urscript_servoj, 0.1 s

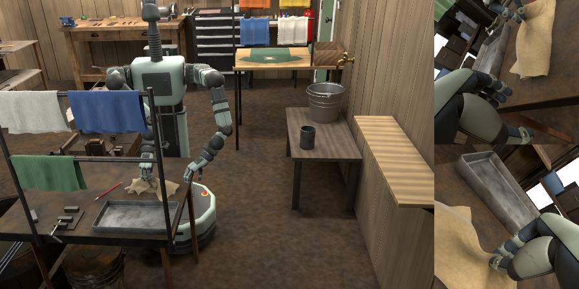R joints 107 -10 40 91 50 25 18, 539 -6 786, 9 -1 -100, 99 -10 10, 0, tips 13 30 105, 15 40 104, 4 37 105, -10 53 102. L joints 106 17 -8 83 -47 -5 -64, 543 193 775, 9 -14 -99, -53 83 -16, 50, tips 13 -8 105, 18 -71 106, 3 -70 105, -11 -72 102. Torso joints 692. Base. Camera 1969 364 1724, -88 -3 -47, -1 100 -4
servoj([1.8595, -0.1831, 0.6988, 1.5829, 0.8675, 0.4378, 0.3169]) # right
rq_move(255) # right
set_thumb([0.013, 0.030, 0.105]) # right
set_index([0.015, 0.040, 0.104]) # right
set_middle([0.004, 0.037, 0.105]) # right
set_ring([-0.010, 0.053, 0.102]) # right
servoj([1.8577, 0.2966, -0.1323, 1.4554, -0.8269, -0.0863, -1.1169]) # left
rq_move(97) # left
set_thumb([0.013, -0.008, 0.105]) # left
set_index([0.018, -0.071, 0.106]) # left
set_middle([0.003, -0.070, 0.105]) # left
set_ring([-0.011, -0.072, 0.102]) # left
set_torso([0.692])
set_base([0.000, 0.000, 0.0000])

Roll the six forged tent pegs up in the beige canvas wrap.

servoj([1.8542, -0.1933, 0.6901, 1.5759, 0.8744, 0.4610, 0.3259]) # right
rq_move(253) # right
set_thumb([0.014, 0.045, 0.099]) # right
set_index([0.017, 0.029, 0.100]) # right
set_middle([0.004, 0.033, 0.103]) # right
set_middle([0.003, -0.071, 0.105]) # left
set_base([0.000, 0.000, 0.0001])
